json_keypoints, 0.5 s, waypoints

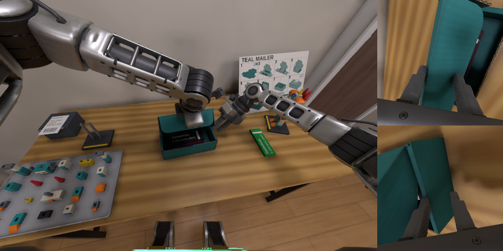R 487 -126 832, -13 58 -80, 19 -78 -59, 32. L 448 5 937, 48 11 -87, -85 -20 -49, 41. Base. Head 0 48. Camera 117 0 1262, 67 0 -74, 0 -100 0
{"right": {"points": [503.6, -195.2, 928.4, 482.6, -105.6, 847.1, 492.4, -145.9, 816.5]}, "left": {"points": [391.2, -7.9, 1042.1, 422.6, -0.7, 922.5, 474.2, 11.3, 952.3]}, "base": [0.0, 0.0, 0.000], "head": [0.002, 0.838]}

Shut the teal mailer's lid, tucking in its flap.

{"right": {"points": [503.4, -193.2, 920.8, 483.4, -105.9, 837.0, 492.7, -145.7, 808.2]}, "left": {"points": [349.8, -17.3, 984.7, 402.2, -5.1, 873.4, 446.8, 5.2, 911.5]}, "base": [0.1, 0.0, 0.000]}
